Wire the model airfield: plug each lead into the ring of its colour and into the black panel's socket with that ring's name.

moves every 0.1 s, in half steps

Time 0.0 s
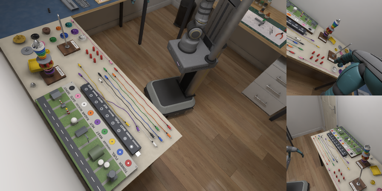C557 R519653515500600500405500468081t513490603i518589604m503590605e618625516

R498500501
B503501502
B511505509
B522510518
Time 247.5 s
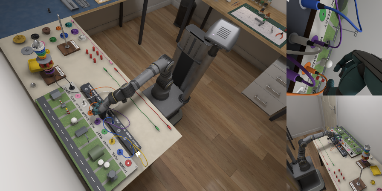C557 R466722369424558529465500406011t514523591i514556591m505536561e563698438

R572422502481508472500i500500501
R579446500478508467500t501503499i500498499
R580468497477510465500t501501500i500499500
R577486496475510463500
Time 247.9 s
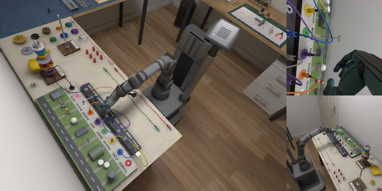C557 R479711369437574524460495409009t514524590i514555591m505536562e567697440

R576494495475510463500t500499500
R576496495475510463500
R576496495475510463500
R574498496475510463500t500502499i500497499
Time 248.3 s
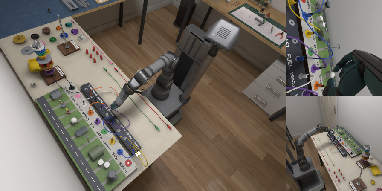C557 R494711368456588515453491412010t514523590i514556592m505536562e570696443

R574498496475510463500t500501500i500499500
R574500496475510463500
R574498496475510463500t500499500
R575498497475510463500t500500501
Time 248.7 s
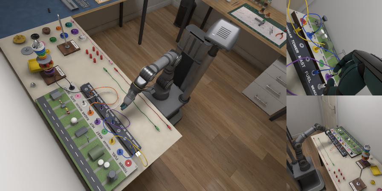C557 R508711366476597502445489417008t515524590i515555592m505536562e575695447

R575498497475510463500t500499500
R574500496474510462500t500502499i500497499
R574502496476510461500t500501500i500499500
R573508494477510462500
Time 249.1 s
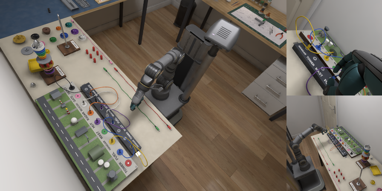C557 R522711365498599487438489423007t515525590i515554591m505536562e580695452

R573514494475510463500t500499500
R570526494475510463500t500500501
R568538493475510463500e542508534
R567558491475510463500
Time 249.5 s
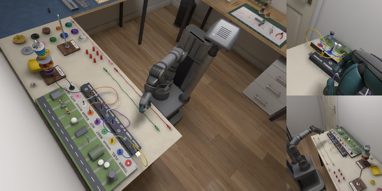C557 R536715363518594472431492428008t515525591i515554592m505536562e586696458

R563576489475510463500
R557590488477510465500t500500499
R549596486479508468500
R540590488482508473500
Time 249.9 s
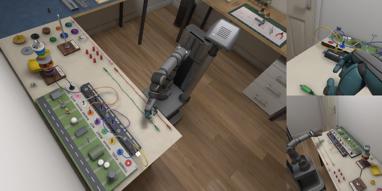C557 R547729360535583458426497433007t514525590i515554592m505536562e592698465

R532576490485506478500
R521548495
hold
hold
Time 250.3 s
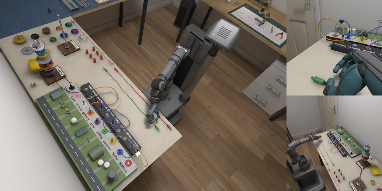C557 R552739359541577451424500435008t514525590i515554592m505536562e592698467

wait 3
R497498499
R496498498
hold
hold
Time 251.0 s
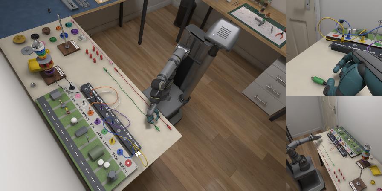C557 R552739359541577451424500435008t514525590i515554592m505536562e591698467

hold
R506510491499502498500
R513522479
R519532471499502498500
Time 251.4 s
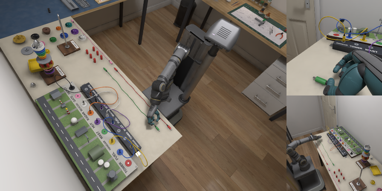C557 R553741357541577451423500436008t514525590i515554592m505536562e591698466

R519536471499502498500
R516536477
R510536483
R506530491
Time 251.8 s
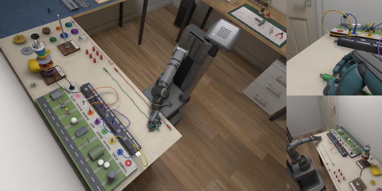C557 R556747353541576450423500436008t514525590i515554592m505536562e589697464

R502524496
R500514500
hold
Rm500501501
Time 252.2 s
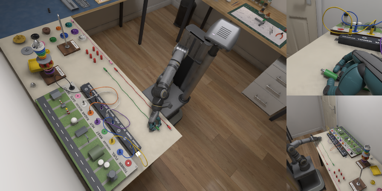C557 R556749352541576450423500436008t515525590i515554591m505536562e588697463

Rt500500501
Rt500504500i500495500
hold
hold
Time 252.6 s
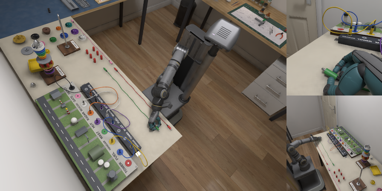C557 R556749352541576450423500436004t515527590i515550591m505537562e588697463

Rt499498500i500496500
Ri500496500
Rt499498500i500500501
Rt500502499i500499499m500500499
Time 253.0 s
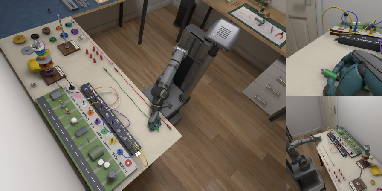C557 R556749352541576450423500437005t515526590i515548591m505537562e588697463

Rt500505498i500498498m500500497
hold
Rt500504499i501497499m500500497
Rm500500497
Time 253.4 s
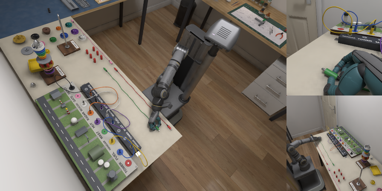C557 R556749352541576450423500436003t516527589i516548590m505537559e588697463

hold
Rm500500497
hold
hold
R497484499501500502500t500506498i500494498m500500498
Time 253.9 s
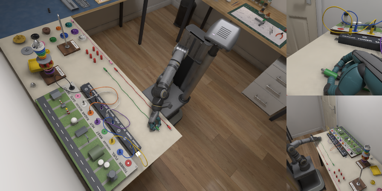C557 R556749352541576450423500436003t516528589i516548590m505537555e588697463

R494464499502500503500t500508497i501493497m500500498
R488442496507498510500t500507498i501494498
R481434496511494519500t500504499i500496499m500501498
R475430495515492526500t501503500i500497499m500501499
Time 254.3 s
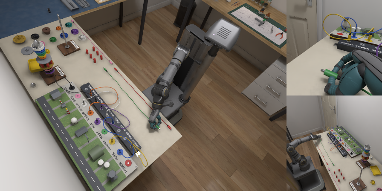C557 R555742352538580453424498435002t515528590i516548592m505537553e590697462

R471428496518490531500
R463428496519490535500t501503499m500500501
R459430494520490537500
R451438492520490537500
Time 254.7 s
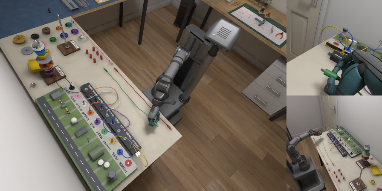C557 R549729352523591465429491430003t515528590i515548592m505538553e589696458

R446446491520488537500
R438456491521488539500
R433464490521488539500
R427474489521490539500
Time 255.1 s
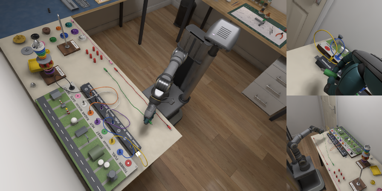C557 R538721351503598479437485424003t515528590i515548592m505538553e584695452

R423480489520490537500i501496498
R420484489520490537500t501505498i501495497
R418484490520488537500i501494497
R417486488521488539500t501506497i501494496
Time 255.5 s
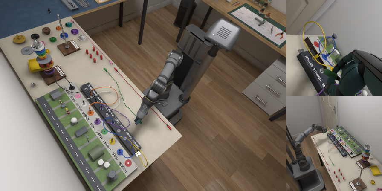C557 R525718349484598489445482418002t515528590i516548591m505538553e576695446

R418486490521488539500t500507497i501493496m500500499
R418486490521490539500t500508496
R418486490520490537500
R418486490520490537500t501508496i501492496
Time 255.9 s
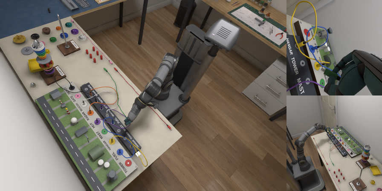C557 R509715348460592502456482412002t515528590i515548591m505538553e569696440

R420488489520488537500t501508497
R421492490521488539500
R423500489521488539500
R427514489521488539500
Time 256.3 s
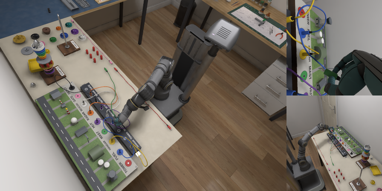C557 R494713346440579509466486407002t515528590i515547591m505538553e563699435

R432530485520490537500
R444550485519490535500
R453564484518490534500t501507497i501493496
R464572486517490529500t501504499i501496498
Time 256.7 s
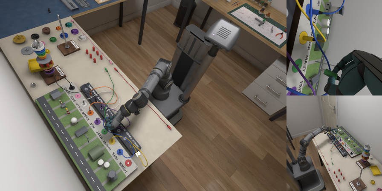C557 R483720344423563514475491404002t515528590i515548591m505538553e560700432

R474570486514492524500t501503499
R483562492t500504499m500500501
R492548496503498508500
R497528499
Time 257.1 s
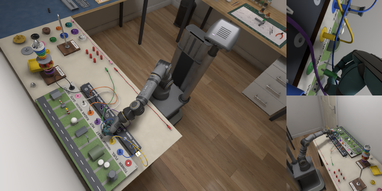C557 R479730342417553515479495402003t515528591i516548591m505538553e559701430

R498514501
hold
hold
hold
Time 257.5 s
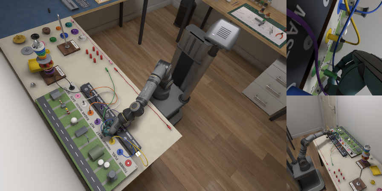C557 R479733342416553515479494402003t515528591i516548591m505538553e559701430

hold
hold
hold
R500502500508500502500
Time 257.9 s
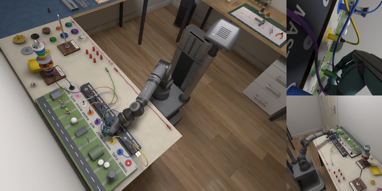C557 R479733342416553515479494402003t515528591i516548591m505538553e559701430

R502506499516500502500
R501510497517500503500
R499510498511500502500
R498510501
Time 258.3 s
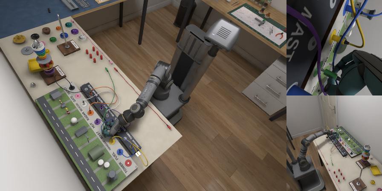C557 R479734342415550519479502402003t515528591i516548591m505538553e558702428

R498510501
R497508499
R497506499
hold
